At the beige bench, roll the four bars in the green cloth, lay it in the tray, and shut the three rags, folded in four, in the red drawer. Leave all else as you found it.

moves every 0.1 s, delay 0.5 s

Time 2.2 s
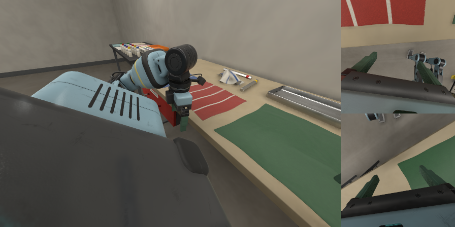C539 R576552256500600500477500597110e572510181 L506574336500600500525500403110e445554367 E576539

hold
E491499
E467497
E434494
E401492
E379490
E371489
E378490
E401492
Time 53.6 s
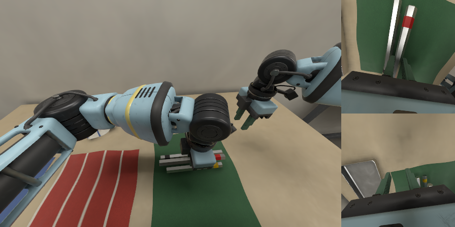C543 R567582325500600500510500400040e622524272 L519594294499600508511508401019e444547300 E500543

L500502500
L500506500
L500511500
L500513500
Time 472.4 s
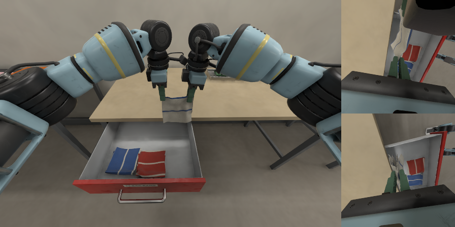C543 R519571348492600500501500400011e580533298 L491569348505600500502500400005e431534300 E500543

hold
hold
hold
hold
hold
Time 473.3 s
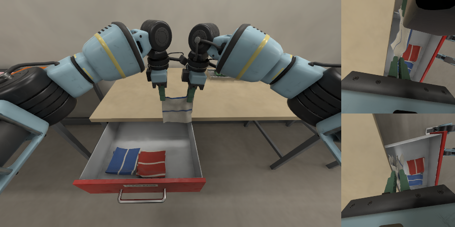C543 R519571348492600500501500400011e580533298 L491569348505600500502500400005e431534300 E500543

R502520503503500498500 L502519503503501498500
R503524503503500498500 L503523503503501497500
R504525503503501498500 L504525503503500497500
R504526503504501497500 L503527503503500497500
R503525504504500497500 L503526503504501497500
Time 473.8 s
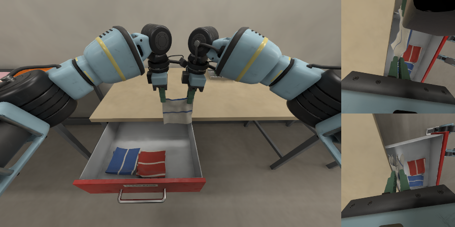C543 R519575348493600502501502400011e580535298 L491573348506600502502502400005e429536300 E500543

R502525504505500497500 L503526503505501496500
R502526505507501496500 L502526504507501496500e488514498
R502526505508501495500 L502526504507501496500e489513498
R502526504507501495500 L502525504507500497500
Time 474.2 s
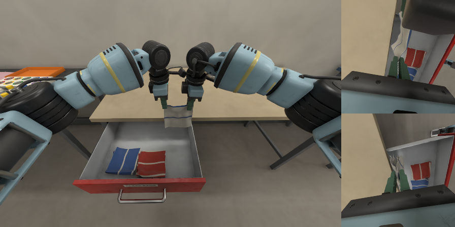C543 R521586350497600507501507400011e582540298 L493584349510599507501506400005e426543300 E500543

R501525504507500497500 L502526504508500497500
R500525505508500498500 L501525504508501497500
R500526504508501498500 L500526504508501498500
R499526504508501499500 L500526504508500498500
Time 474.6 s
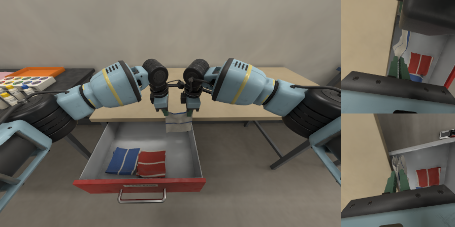C543 R522597352503599516501516401011e583544298 L494596351516597516500516401005e422550299 E500543

R500526503508500499500 L500526503508500498500
R500524502508500499500 L500525501508501499500
R500522495506500499500 L500522495506501499500
R500518488504500500500e505506498 L500518487504500499500e492508496
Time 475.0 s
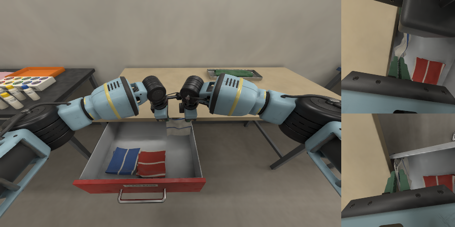C543 R522609354508596528501528404011e583549298 L494607353520594527500528404005e418557297 E500543

R500514482503500500500 L500514481
R501511478 L500512478502500500500
R501513476e508513495 L499513477
R500515477e507517494 L500514477
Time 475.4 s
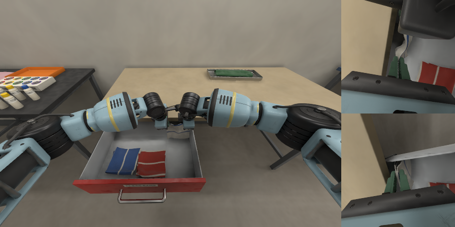C543 R522619354509592538501538408010e584555297 L494618353522590537500538407005e415564295 E500543

R500516478e505523493 L500516478
R500516479e506530490 L500516479
R501516480e506532488 L500517479
R501517481e505530487 L500517480
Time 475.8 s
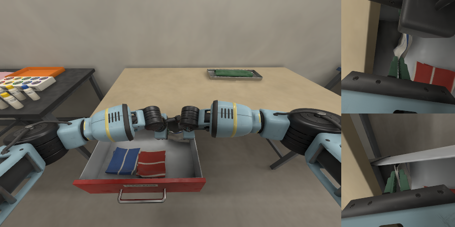C543 R522625344509591541501541409010e587559296 L494624344522589540501541409005e411568293 E500543

R501518481e503528487 L500518480499500500500
R500518480e502526486 L500519480
R500518480e502525486 L500519481
R500518481e501524486 L500517481
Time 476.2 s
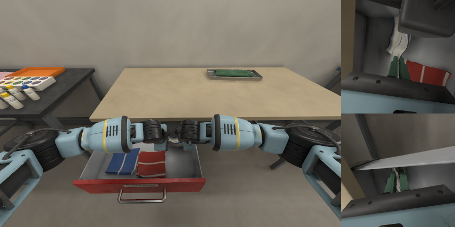C543 R522632335509591540501540408010e590570291 L494631334522589540501541409005e409572290 E500543

R500516483e501521487 L500515483
R500512486e501516489 L500511486
R500509490e501511492 L500509489
R500505494e500506495 L500506494
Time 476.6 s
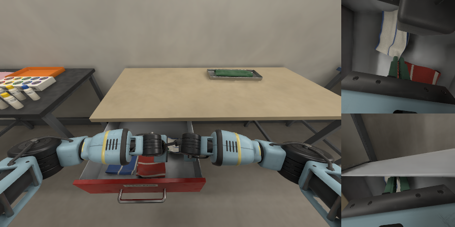C543 R522640326509591540501540409010e591582285 L494639325522589540501541409005e408577288 E500543

R500502497 L500503497
hold
R500501500
hold
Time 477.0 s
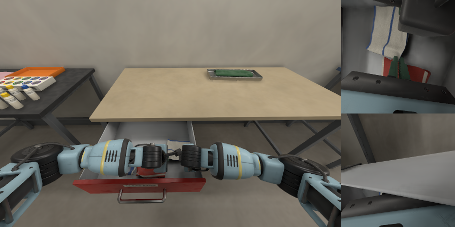C543 R522646320509591540501540409010e592590280 L494644319522589540501541409005e407581286 E500543

R500500500500501500510 L500500500500500500511
R500499499500501500509 L500499500
R500498499 L500498499
hold
hold
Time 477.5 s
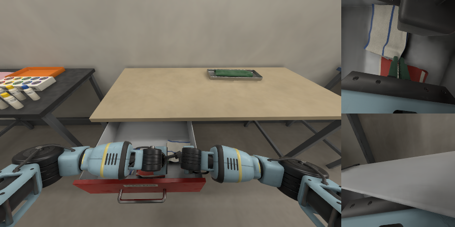C543 R523647319510591540501540409010e592590280 L494646318522589540501540409005e407582285 E500543

hold
hold
hold
R500500498499499500500 L500500498498500501503
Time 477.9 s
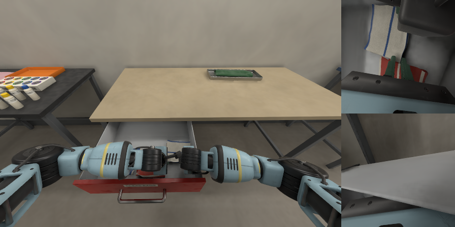C543 R522646319510591540500540409019e592590280 L494645318522589540501540409016e407582285 E500543

R500500495497499500500 L500499496496500501500
R500500494494500500500 L500499494494500500500
R500499493492500500500 L500499493493500500500
R500498492491500500500 L500498493491500500500
R500498491490500500500 L501498492490500500500
R500499491489500500500 L500498491490500500500
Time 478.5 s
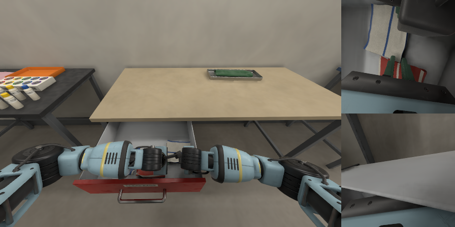C543 R523646318509592539501539408019e592590280 L494645317521591537501538407019e408581286 E500543

R500498491489500500500 L500498491490500500500
R500495491490500500500 L500495493490500500500
R500491492491500500500 L500491493490500500500
R500483494491500500500 L499483494491500500500
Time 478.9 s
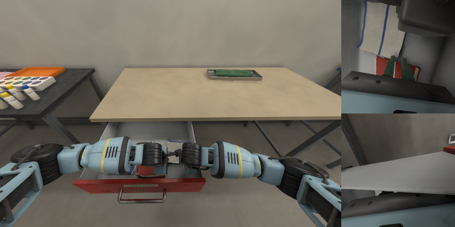C543 R523646314510596526501526403019e591590280 L494644314521594525501525403019e408580287 E500543

R500475496492500500505 L500475497492500500505
R500471499495500500500 L500471500495500500500e500483507
R500470502 L500470501497500500500
R500470503499500499500 L500471503
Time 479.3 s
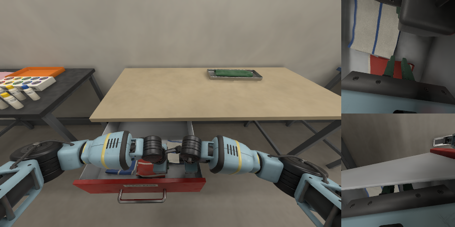C543 R523643310509599510501510401019e590589281 L494642310521597510501510401019e408578287 E500543

R500472503 L500472504
R500471504499500500500e499485509 L500471504
R501471504e502477511 L500471504499500500500
R501471504e503470513 L500471503
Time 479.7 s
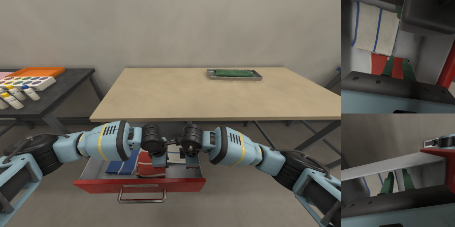C543 R523631310509600503501503400024e590585284 L494630310522598502501502400024e408572290 E500543

R500473504499500500500e503466513 L500472503
R500476503e503468510 L500476503
R500480502e502473507 L500480503
R500486501e501480505 L500486502
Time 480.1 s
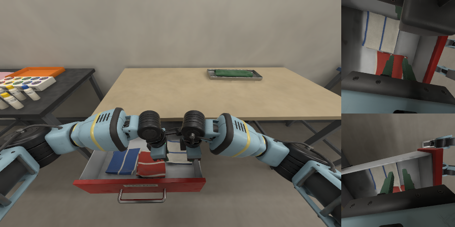C543 R523618312510600502501501400024e589577289 L494617311522598501501501400024e408566292 E500543

R500491501e501488503 L500491501499500500500
R500495501e500493502
L500499501
R500500500
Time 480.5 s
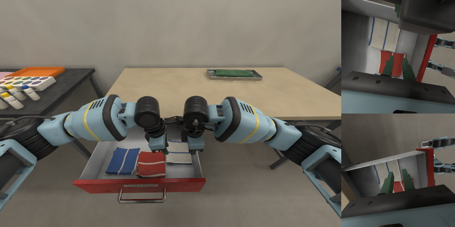C543 R523608313510600501501501400024e591564293 L494606313522598501501501400024e408560294 E500543

hold
L500500499500500501476
L498501495501500502500
L495502490502500503500
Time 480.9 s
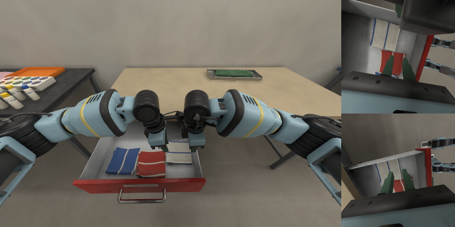C543 R523605313510600501501501400024e591560294 L494603313522598500501500400024e408559294 E500543

L492503483502500506500
L490504477502500508500
L489506473503500509500
L488506471504499509500e503494502
L488506470503499509500
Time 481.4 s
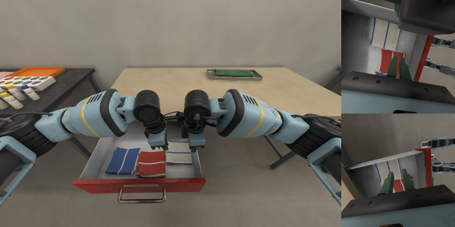C543 R523605313509600501501501400024e591560294 L494603311520598501501501400000e408559294 E500543

L489507471503500507500
L490510471503500504500
L491512470503500501500
L492513471503500500500
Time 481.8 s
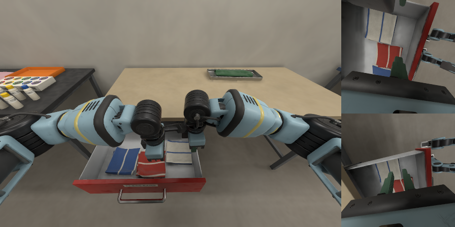C543 R523605313509600501501501400024e591560294 L489606301508600505501505400000e408557294 E500543

L493514475503500500500
L494520484504500500500
L495526492505500500500
L497526497505500500500
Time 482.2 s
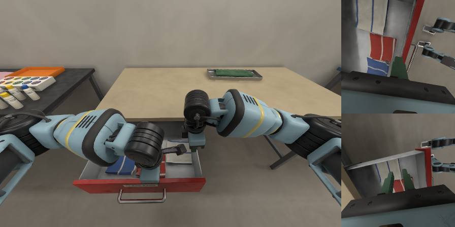C543 R523605313509600501501501400024e591560294 L485609288500599511501511401000e409559294 E500543

L498522499505500500500
L498516500504501500500
L499510500
L499505500501500500500
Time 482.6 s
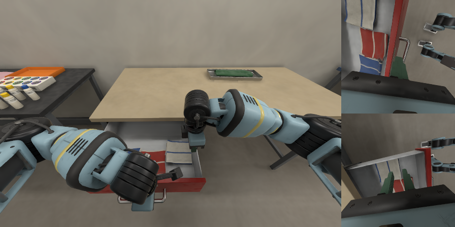C543 R523605313509600501501501400024e591560294 L482617279500599517501517401000e408565293 E500543

hold
hold
hold
L500500504
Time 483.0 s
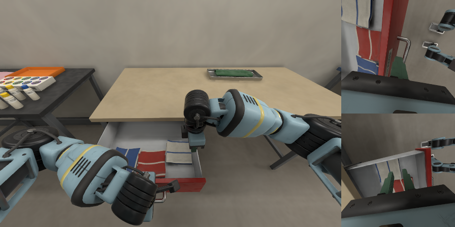C543 R523605313509600501501501400024e591560294 L481626278500597523500523403000e408570291 E500543

L500500509
L500500513502500500500
L499500517503500500500e497492501
L499501520504500500500
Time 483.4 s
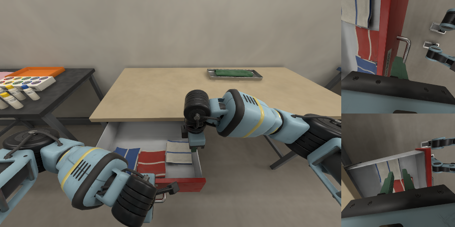C543 R523605313509600501501501400024e591560294 L481627278500597524500524403000e408570291 E500543

L498501525506499500500
L497501525506499500500
L497501525507500500500
L497501525507500500500
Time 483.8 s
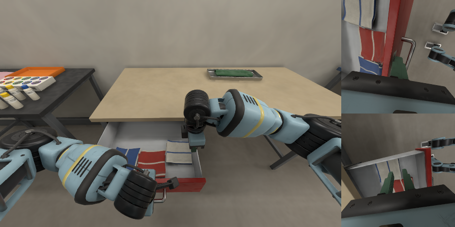C543 R523605313509600501501501400024e591560294 L481627283500597526500526403000e407568291 E500543

L497501525506500500500
L497500525506500501500
L496500525507499501500
L497500525507499500500e498494501
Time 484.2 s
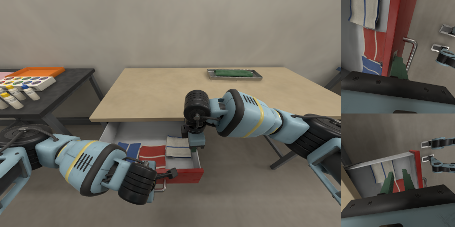C543 R523605313509600501501501400024e591560294 L480627293500594534500534406000e405566291 E500543

L497500526507500500500
L497500526507500501500
L496500525507499501500
L497500524506499500500
